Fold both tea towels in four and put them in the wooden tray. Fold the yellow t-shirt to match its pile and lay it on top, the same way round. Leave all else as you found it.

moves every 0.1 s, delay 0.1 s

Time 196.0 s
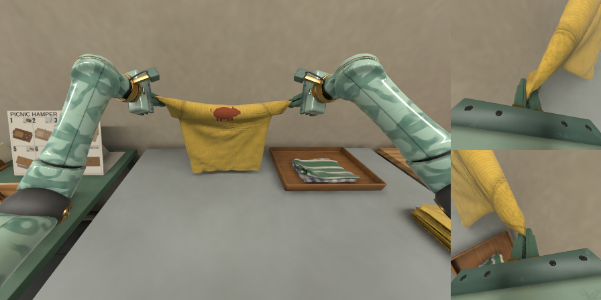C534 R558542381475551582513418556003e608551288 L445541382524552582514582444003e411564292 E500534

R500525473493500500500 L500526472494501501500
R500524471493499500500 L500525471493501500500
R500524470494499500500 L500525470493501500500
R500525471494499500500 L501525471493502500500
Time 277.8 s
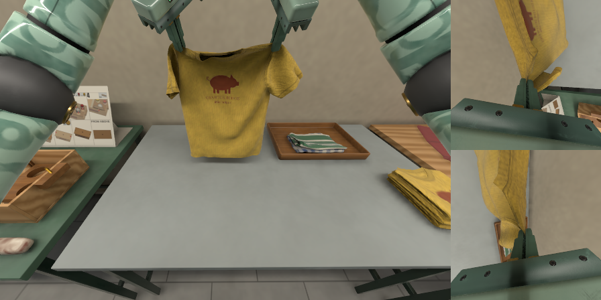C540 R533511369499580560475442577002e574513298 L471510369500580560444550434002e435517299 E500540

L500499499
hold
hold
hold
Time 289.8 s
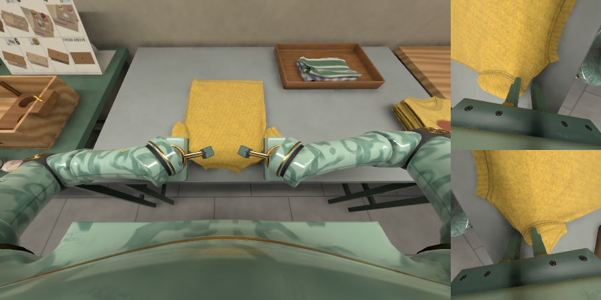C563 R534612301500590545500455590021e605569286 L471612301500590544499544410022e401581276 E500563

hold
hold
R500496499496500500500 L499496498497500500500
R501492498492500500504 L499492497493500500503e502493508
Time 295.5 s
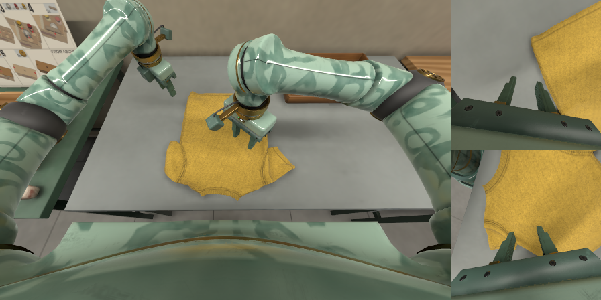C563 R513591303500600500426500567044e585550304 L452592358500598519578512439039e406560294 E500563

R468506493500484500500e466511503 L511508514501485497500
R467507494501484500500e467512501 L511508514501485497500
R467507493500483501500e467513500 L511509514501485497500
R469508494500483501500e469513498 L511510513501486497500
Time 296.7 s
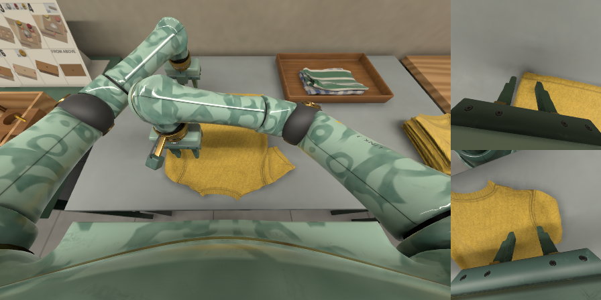C563 R473601297501600500400501502044e543565300 L466606374500598519600501499039e428562302 E500563

hold
hold
R501499499
hold
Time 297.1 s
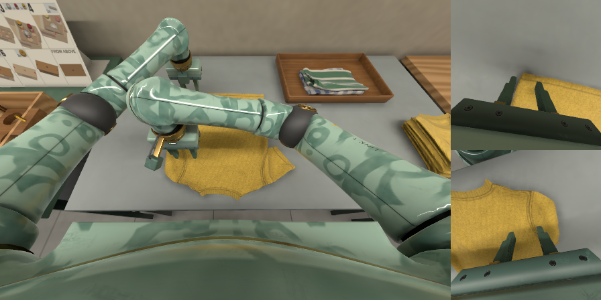C563 R472602297500600499400500499044e542566298 L467607374500598520600500500039e429562302 E500563

hold
Le494491502
Le489482505
L500499499e489478505
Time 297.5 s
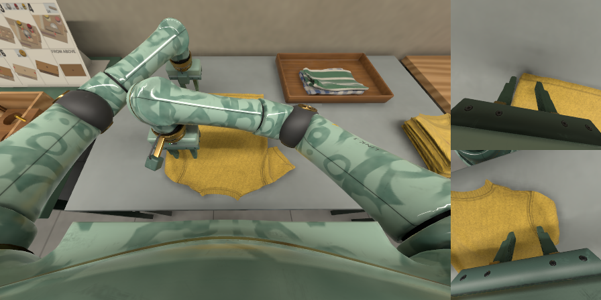C563 R472602297500600499400500499044e542566298 L466607374500598520600500500039e428560302 E500563

Le491477505
Le494476505
Le495477504
Le497476504
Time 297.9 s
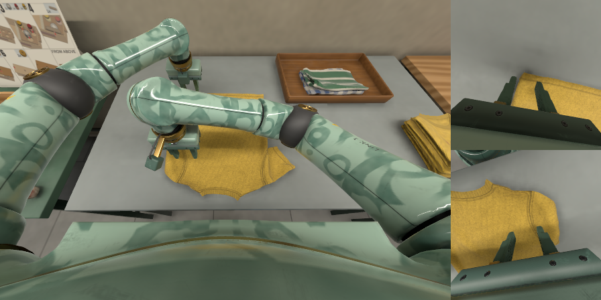C563 R472602297500600499400500499044e542566298 L467607374500598520600500500039e424550305 E500563

L500500499e500476504
Le502476504
Le503477503
Le505478503
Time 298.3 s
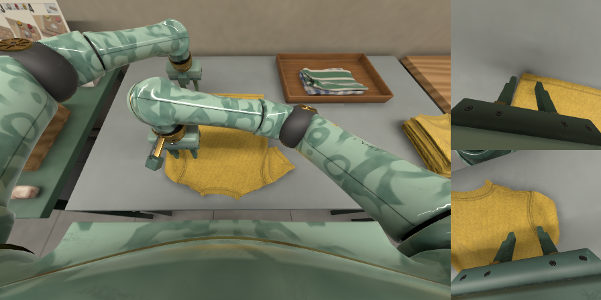C563 R472602297500600499400500500044e542566299 L467607374500598520600500500039e424537307 E500563

Le506480502
L499499499
hold
hold
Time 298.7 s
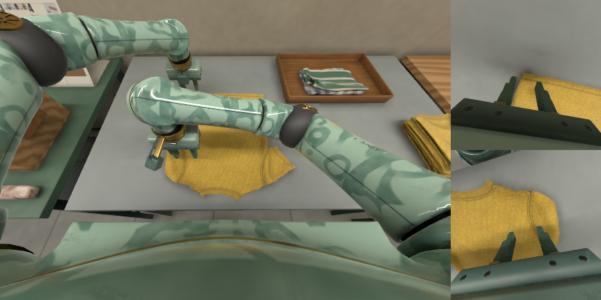C563 R472602297500600499400500499044e542566299 L466607374500598520600500500039e426532307 E500563

hold
R494501500
R488503499 L500500500
R482506499e484497496 L500501500
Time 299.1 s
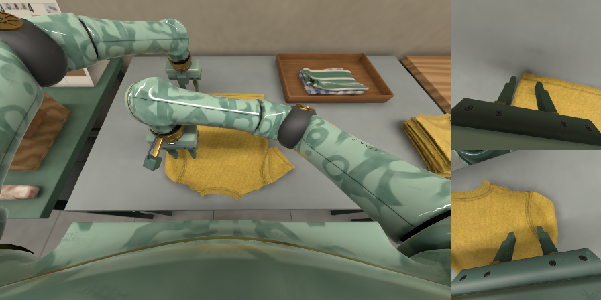C563 R470602297500600499400500500044e541566298 L466607374500598520600500500039e426532307 E500563

R479507500501500500500e482493496
R477507500 L501501499
R477507499
R482506499
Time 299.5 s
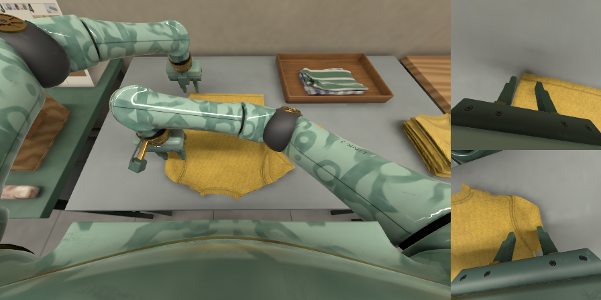C563 R460606297500600500400500500044e530565294 L467608374500598520600500500039e426533307 E500563

R489503500 L500500500
R495501499
hold
hold
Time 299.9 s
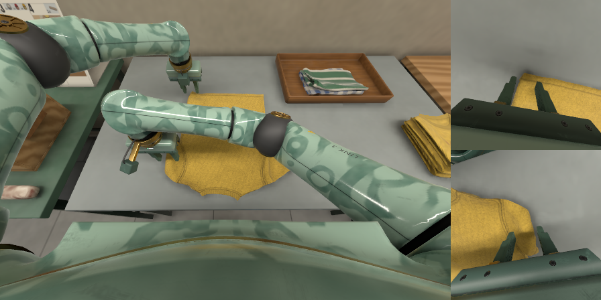C563 R456607297500600500400500500044e528565293 L467608374500598520600500500039e426533307 E500563

R499504500 L500503500
R499509500500500500497 L500507500500500500497
R498513500 L499512501
R498516501 L499514501
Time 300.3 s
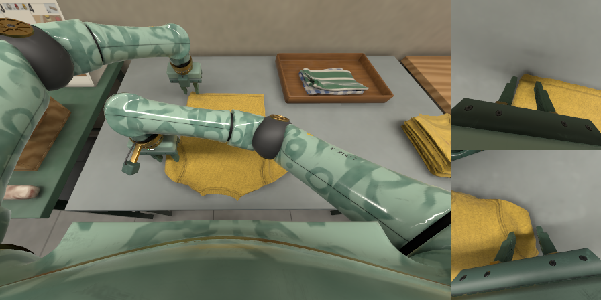C563 R456611297500600500400500500041e527567291 L466611375500598520600500500036e427535307 E500563

R499513501 L500512500
R499508500 L500507500
R500504499
L500504500
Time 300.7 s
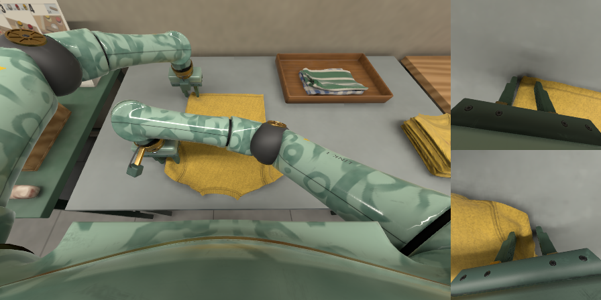C563 R455615298500600500400500500042e527569290 L466614375500598520600500500036e428538308 E500563

hold
R500503500
R500503500500500500493 L500504500500500501494
R501503500
R502503500499500501486 L501504500500500500494
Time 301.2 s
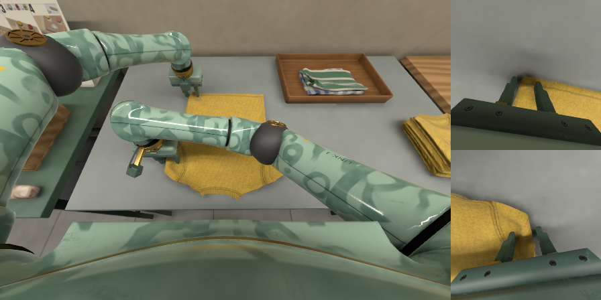C563 R455615297501600501400501499042e526569290 L466614375500598520600500500030e428538308 E500563

R502503500
R503503500500500501493 L501504500500500501494
L502504500
R503503500499500500493 L502504499499500501494
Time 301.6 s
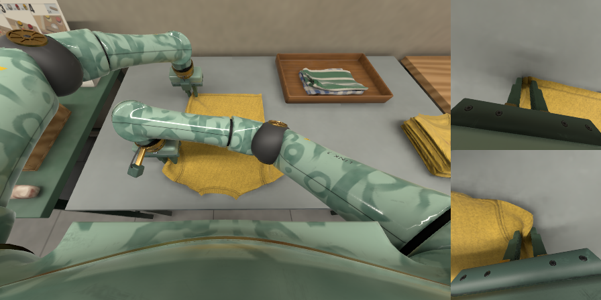C563 R456614297500600500400500499020e528570291 L467614376500598520600500500018e428538308 E500563

R504503501 L502504499
R503503501500501500495 L502504499500500500496
R504503500 L503504499
R504503500500500500495 L503504500500500500495
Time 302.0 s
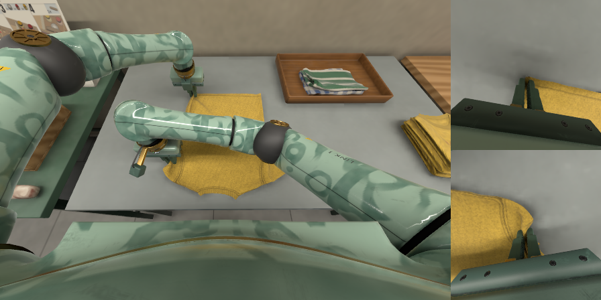C563 R457614297500600500400500500007e529570291 L468614375500598520600500500007e429538308 E500563

hold
R503503501 L502504499
L502504499
hold
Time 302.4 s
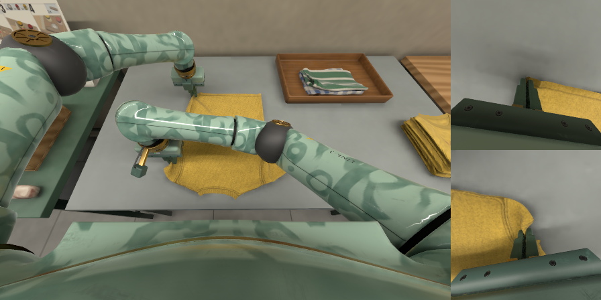C563 R458614297499600500400499499004e530570291 L468614376500598520600500500004e429538308 E500563

hold
hold
hold
R503498500 L501500499e502496501
R504493500500500501500 L502497500501500501500
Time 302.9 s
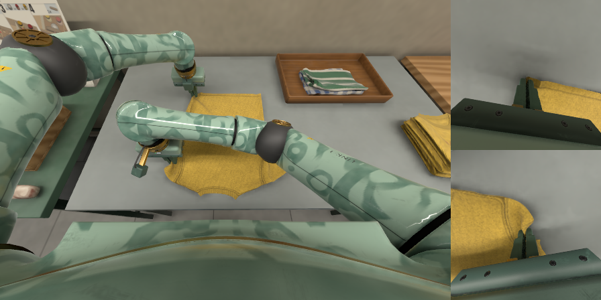C563 R458614297500600500400500499004e530570291 L469614375500598520600500500004e430538308 E500563

R505487500500500502500 L503492500502500503500
R505483500500500503500 L503488499502499503500
R506483499500500503500 L504489499502499503500
R508485500499500503500 L504491500502500504500
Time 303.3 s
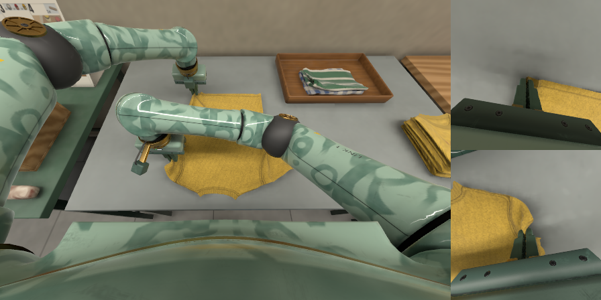C563 R460609297496600501400496499004e533568294 L470610375496597523600503501003e430534308 E500563

R510486500499500505500 L506492500503500505500
R512487499500500506500e519505505 L508493499503499506500
R514488499500500506500 L509494499503499506500
R515489499500500506500 L510495500503499506500
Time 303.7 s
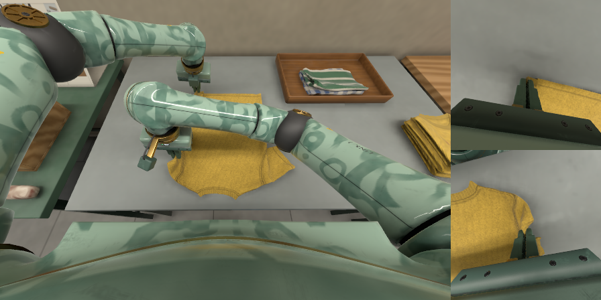C563 R466602297487599500401487499004e542569297 L473607375488595527599512502003e435530309 E500563

R516491499500500506500 L510495500503499506500
R517493499500500506500 L510496499503500507500
R517497499499500507500 L510498499503500507500
R516500499499500507500 L509500500503499507500
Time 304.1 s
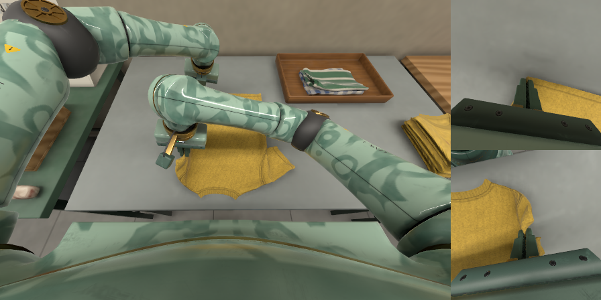C563 R472599297479598500402479499004e550570298 L477605375479593531598521503003e441530309 E500563

R516502499500500508500 L508502500503499507500
R515504499500500508500e524524486 L508502499503499507500
R516507499500500508500 L508503499503499508500
R515508499500500509500 L508504499503499508500
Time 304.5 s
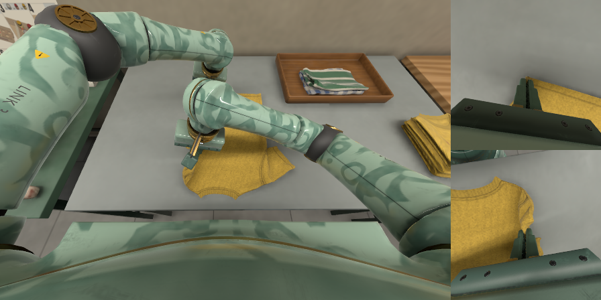C563 R480600297466594500406466500004e564581293 L481606375468588535594532506003e452532308 E500563

R514508498500500509500 L507504500503499507500
R514509498500500508500 L506504500503500507500e516513497
R513510499500500508500 L506504500503500506500e514515496
R511511499500500508500 L506505499502499505500e515515495
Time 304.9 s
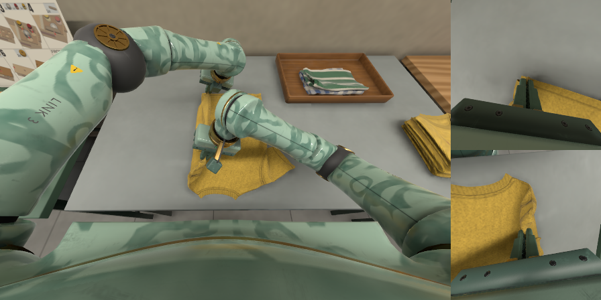C563 R486604297454589500411454500004e574590283 L484608375459583538591541509003e459537307 E500563

R510512498500500508500 L506505499502499505500e516515495
R510513498500500507500 L505506499501500505500e515515494
R508511499500500505500 L504505500501500504500e512512495
R504507499500500504500 L502503500e507509497
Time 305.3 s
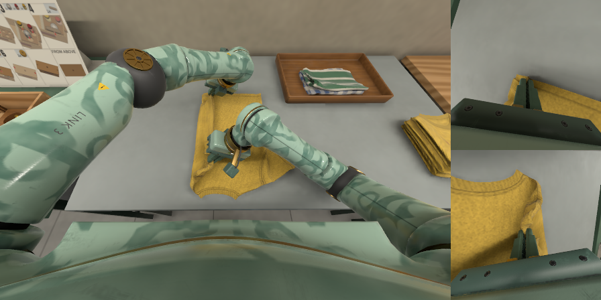C563 R491610297445584500416445500003e581596273 L486611375453579539587547510003e466543304 E500563

R502504499
L500500499500500501500
L500500499
hold
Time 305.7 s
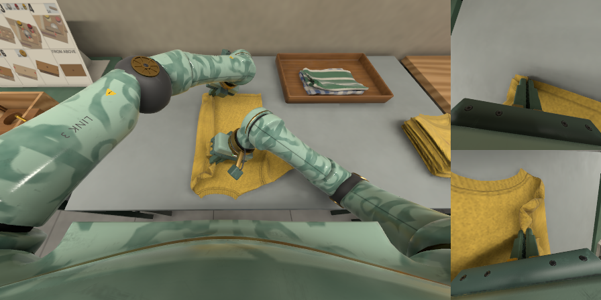C563 R491611296444583500417444500003e582597271 L487611375451578539587549510003e467544304 E500563

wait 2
R500499500500500499510 L501499500500500500510
R500499500500500497518 L501499500500500500517
R501499500500500497500 L502499499
R501499500500500497500
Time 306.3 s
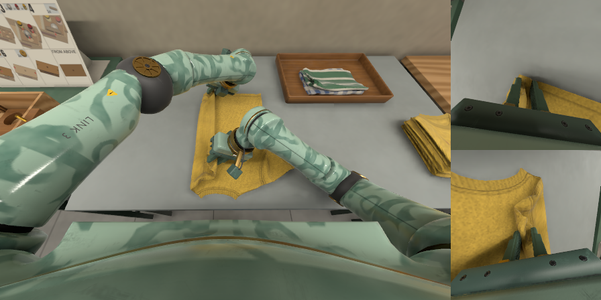C563 R491611297446584500416446500021e581596273 L487611375451578539587549510020e467544304 E500563

hold
hold
hold
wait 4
R508499499500500496503 L508501500500500498503
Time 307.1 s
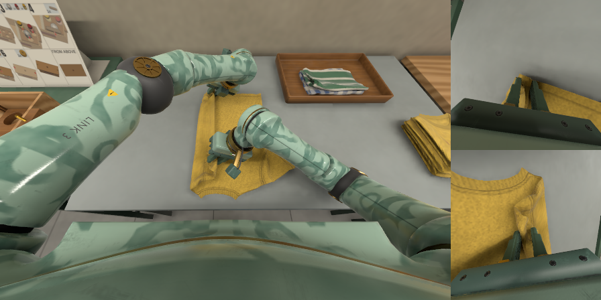C563 R492610297448585500415448500021e581595274 L487611375451578539587549510020e467544304 E500563

R517498499500500492505 L514500500501501495505
R521496500500500487500 L515498499501502493500
R520491502500500484500 L512493499501502491504
R517481502500500483500 L507484499501502489500
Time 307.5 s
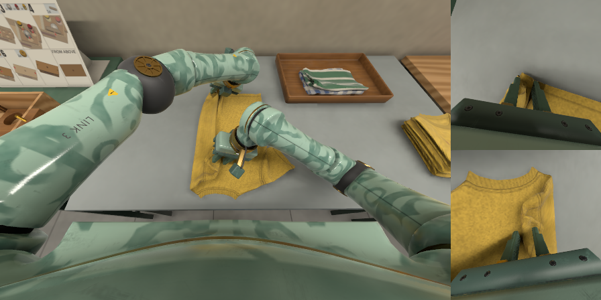C563 R498609296461592500408461500026e584588282 L492610375458581541590542509029e465542305 E500563

R514474502500500483504 L504477497500503487500
R513475503499503486500 L503477496499504489500
R513479504499507489500 L501480496499504492503
R513483504498511493500e503472516 L501483496499505495500
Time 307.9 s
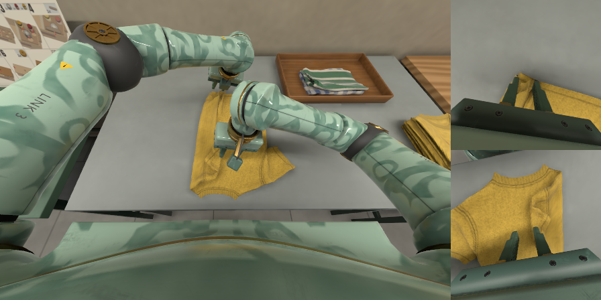C563 R505600298482598501402482503030e583569297 L495601374474587543596526505032e453532308 E500563

R513486505498515496500e507480508 L499486496498506498500e486486502
R514487506499517498500 L497487496497507499500
R514488506499517499503 L497487496498507500500
R515489507498516498500 L496488495498506500500
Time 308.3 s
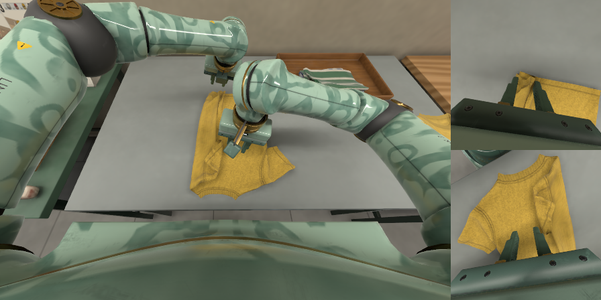C563 R511594300488599502404488526030e587560300 L494595373481589542597523495032e447527308 E500563

R516489508498516498500 L495489495498506499503
R518489509499517498500 L494489495498507499500
R519490509499517498500 L493489495498507500500
R519491510499516498500 L492490495497506500500
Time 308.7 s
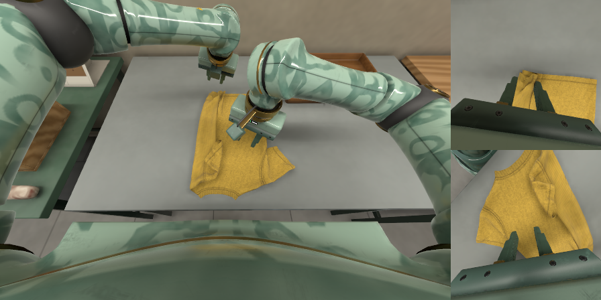C563 R518589304491600502414491550033e594552300 L492590370486590541596522484035e440524308 E500563

R520492511499516498503 L492491495497506499500
R521492512499517498500e516490494 L491492494498507499500
R522493513499517498500 L489492494498507499503
R523494514499516498500 L489493494498506499500
